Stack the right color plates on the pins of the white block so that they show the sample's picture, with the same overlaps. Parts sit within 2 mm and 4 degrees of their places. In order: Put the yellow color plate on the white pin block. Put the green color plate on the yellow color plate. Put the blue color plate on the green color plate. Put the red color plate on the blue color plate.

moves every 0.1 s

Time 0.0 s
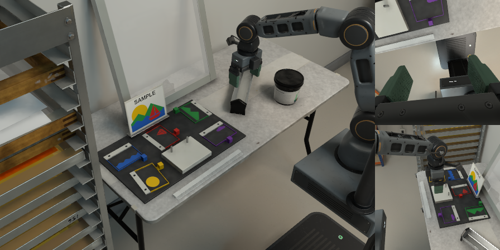C540 R555720573499600500576500565094e626648533

hold
B505500503
B516500509
B531500518
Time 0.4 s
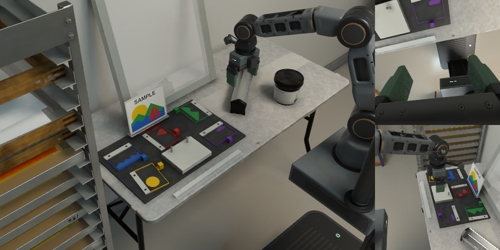C540 R551720574499600500575500566094e624648535

B544501525
B553502531
B556502532
B554501529
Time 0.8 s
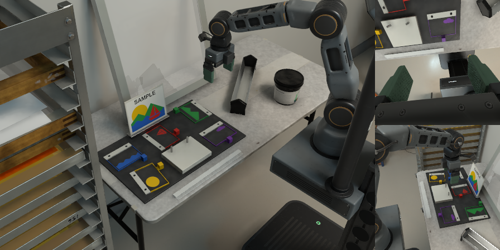C540 R529720581499600500569500573094e607648547

B547501524
B536501520
B522500512
hold
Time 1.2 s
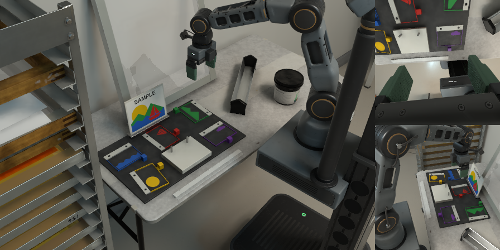C540 R517720584500600500565500576094e594648556

hold
hold
hold
hold
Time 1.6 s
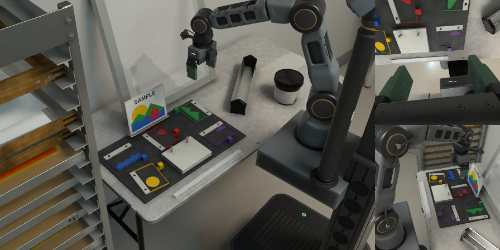C540 R517720584499600500565500576094e594648556

hold
hold
R497505496500497500460
R493511491500493500460
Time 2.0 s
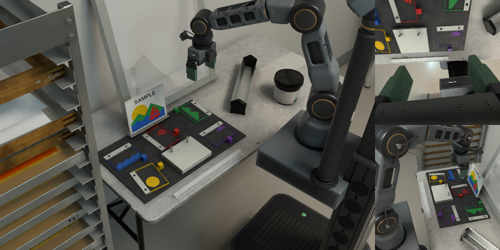C540 R516721583499600500563500578093e594648556

R487520483500487500460
R481529476500482500460
R476538469500477500460
R472544464500472500465
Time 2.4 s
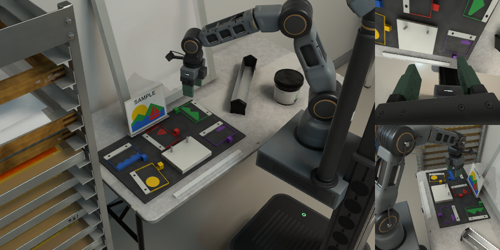C540 R508735571500600500537500593057e585652555

R470546462500471500500
R470546461499471500500
R470547462499470500500
R470547462500470501500
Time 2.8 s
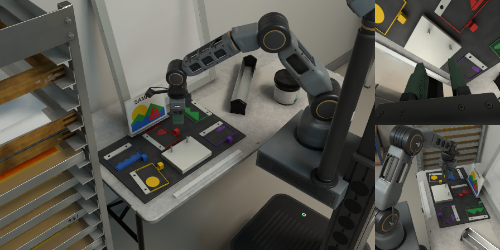C540 R495756555501600500493500600036e569662551

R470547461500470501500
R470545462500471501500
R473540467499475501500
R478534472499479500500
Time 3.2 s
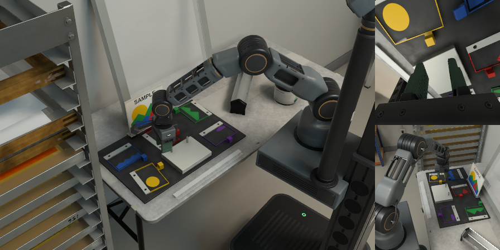C540 R483774539500600500454500589036e555678544

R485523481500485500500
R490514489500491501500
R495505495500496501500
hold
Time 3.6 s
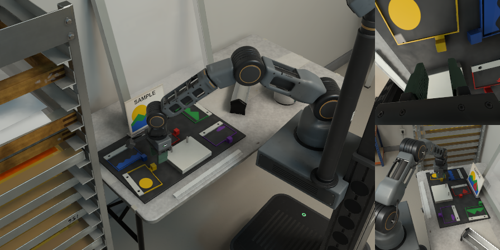C540 R479780534500600500444500583036e551686541

R500500500
hold
R499500500
R494500499500499500500
R488502498500498500500
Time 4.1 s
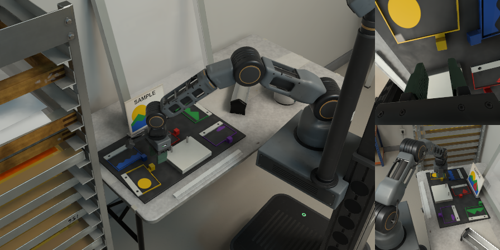C540 R478780534500600500444500583036e551687540

R482504496499498500500
R481504496499498500500
R487503497
R495502499
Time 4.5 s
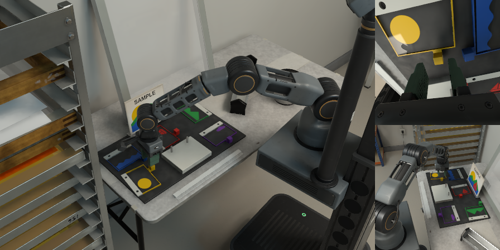C540 R471781533500600500441501581036e547695540

R499501500
hold
hold
hold
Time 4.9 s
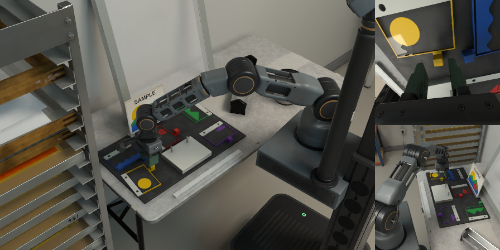C540 R471782533500600500441500581036e547695540

R500508500
R500517500
R500522500
R500520500501500501464
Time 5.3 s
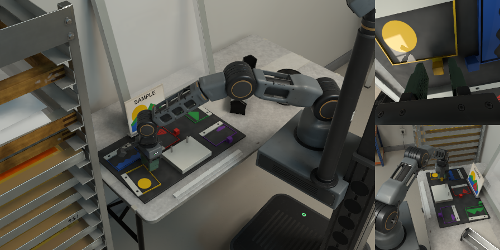C540 R471789533500600500441500581036e546699540

R500513500
R500506500500499500500
R500502500
hold
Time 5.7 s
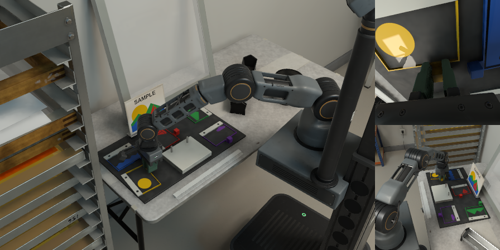C540 R471792533500600500441500581018e545701539

hold
hold
hold
R500493500
R501484501500501500500
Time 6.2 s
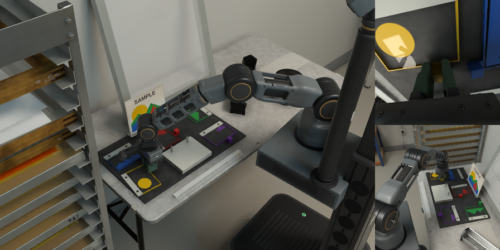C540 R471791533500600500441500581017e545700539

R506471502500505500500
R513463504500511500500
R525466507500520500500
R537476511500529500500
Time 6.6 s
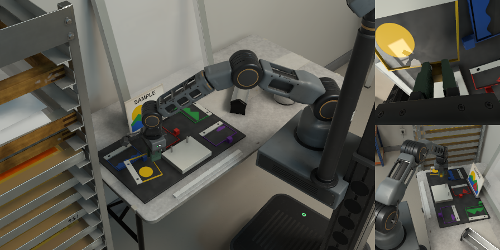C540 R477777534499600500455499590017e551686541

R546487513500538500500
R552495513499544499500
R553500513499545499500
R551500513500545499500
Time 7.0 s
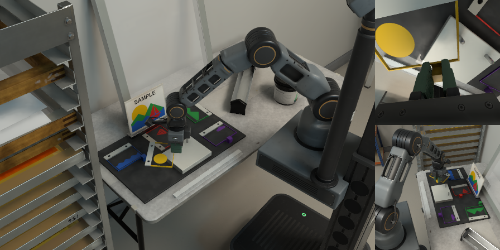C540 R498774540499600500516500599017e562669544

R547500511500543499500
R541500509500539500500
R531500508500530500500
R520500506500520500500
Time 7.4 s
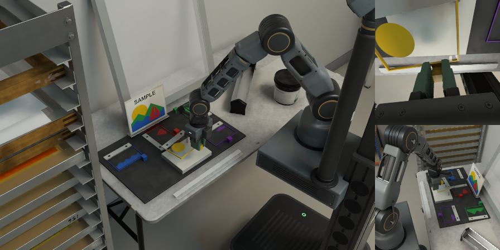C540 R516774545499600500566501575017e571660546

R510500503500510500500
hold
hold
R500500500500500500500
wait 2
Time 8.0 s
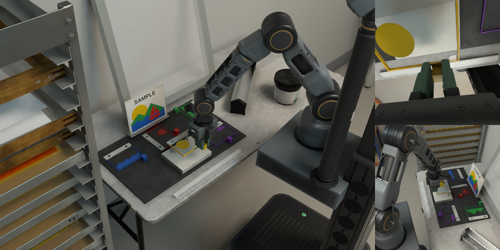C540 R518774545499600500573501568017e573659546

R499507500
R499514500
R499515500
R500511500500500500500
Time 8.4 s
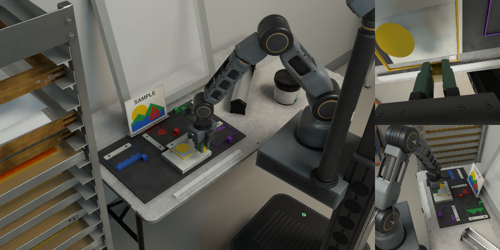C540 R518779545500600500573501568017e569662546

R500510500
R500512500
R500514500
R500513500
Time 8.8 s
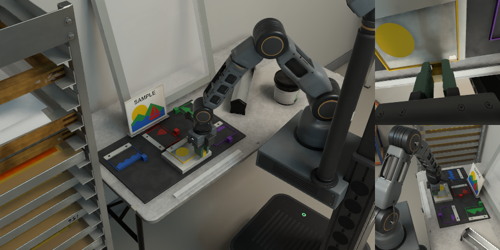C540 R518784545500600500573501568017e566665546

R500509500
R500504500
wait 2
R500500500500500500510
R500500500500500500509
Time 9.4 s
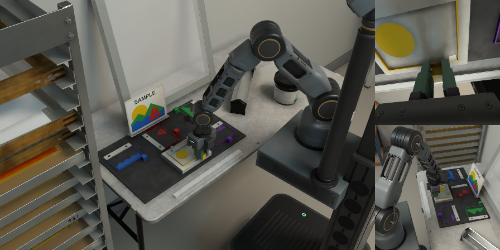C540 R518787545500600500573500568017e565666546

hold
hold
hold
hold
R500499500500500500510
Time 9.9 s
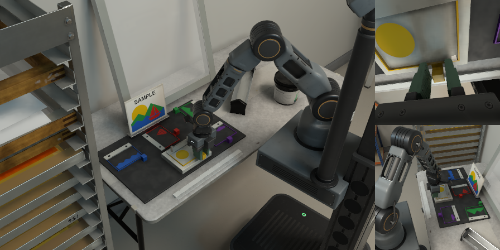C540 R518787545500600500573501568026e565666546

R500493500
R501488502
R502488507500497500500
R502490515500492500500
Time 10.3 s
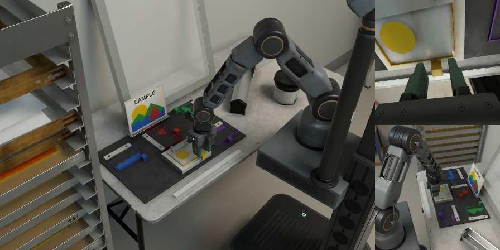C540 R518783547500600500572501570036e567664547

R503495529500485500500
R504498543500478500500
R502500553500472500500
R498500558500468500500
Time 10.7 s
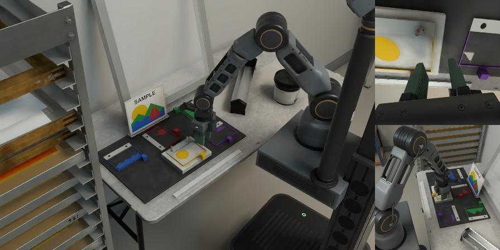C540 R519782564500600499547501588036e568663556

R493500560500466500500
R489500559501466500500
R483501557501466500500
R479501556501466500500
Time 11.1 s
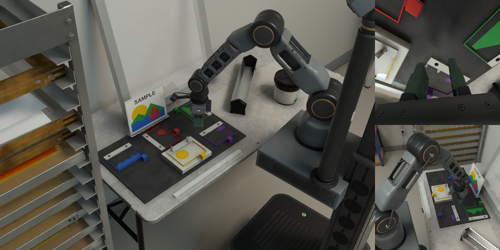C540 R514782589500600500498500600036e567669568

R474500555500467500500
R470500552500467500500
R468500546501470500500
R470501538501474501500
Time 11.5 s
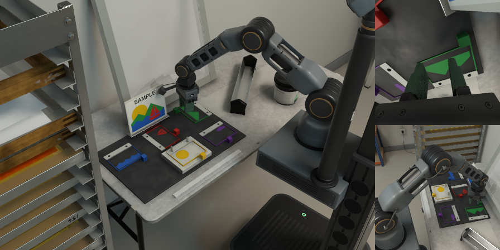C540 R502781611500600500452500588036e561681579

R477500526500482501500
R485500516500489500500
R492500507
R497501502501498500500
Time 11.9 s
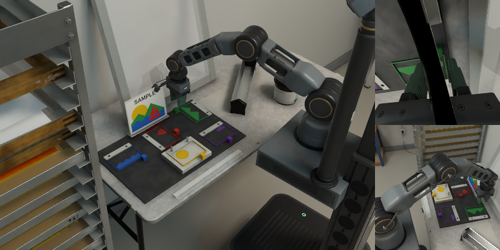C540 R495782619500600500436501577036e558690583

hold
hold
R499508499
R499517500
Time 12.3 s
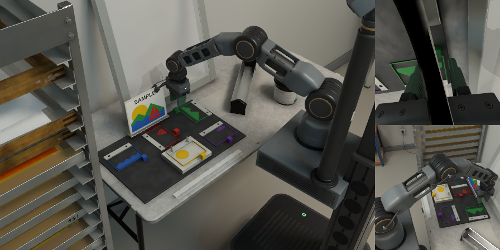C540 R495783619500600500436500577036e558691583

R500522500
R500520500500500501464
R500514500
R500507500
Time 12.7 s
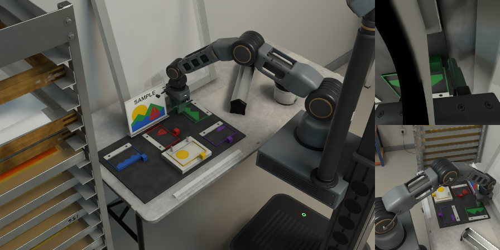C540 R494791619500600500436499576036e556696584

hold
hold
hold
hold
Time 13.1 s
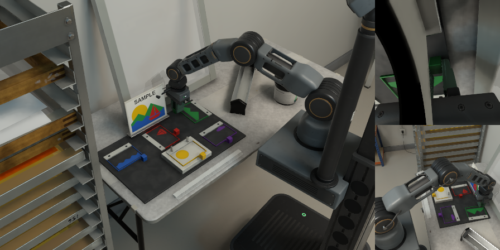C540 R494792619499600500436499577017e556696584

hold
hold
R500493500
R501484499500499500500
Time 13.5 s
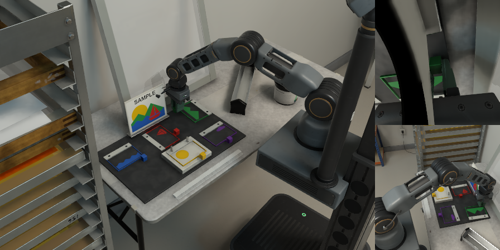C540 R494790619499600500436499576017e557695584

R506471493500496500500
R512463485500492499500
R521466472499484499500
R529476459499477500500
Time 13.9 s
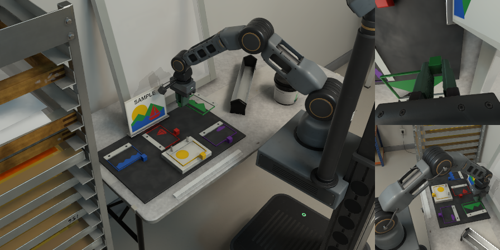C540 R501776610499600500423499564017e562681579

R532488448500470500500
R530496441500466499500
R523500439500464499500
R515500440500464499500
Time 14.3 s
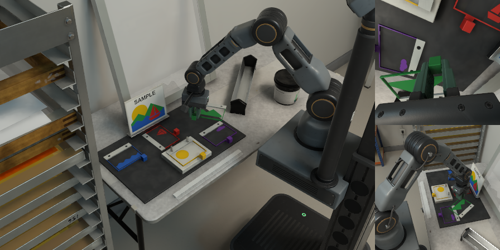C540 R513774585499600501402499518017e569666566

R505500442499464499500
R495500443499464499500
R485500445500464500500
R478500447500465500500
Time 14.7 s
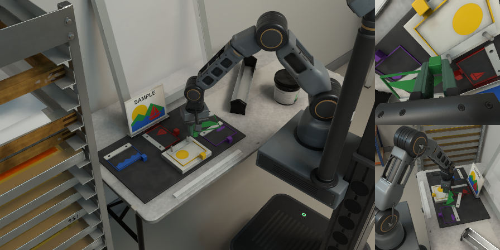C540 R510774561500600501406500465017e569663555

R472500453499468500500
R470500461499473500500
R475500473500481500500
R483500484500489500500
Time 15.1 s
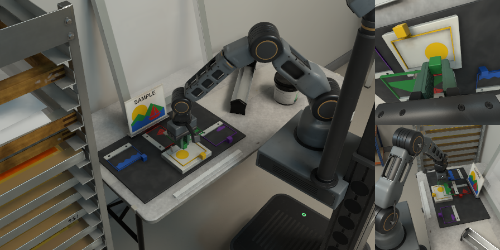C540 R499774546500600500425500434017e563668547

R492500494500495500500
R497500499
hold
R500500500
R501500499
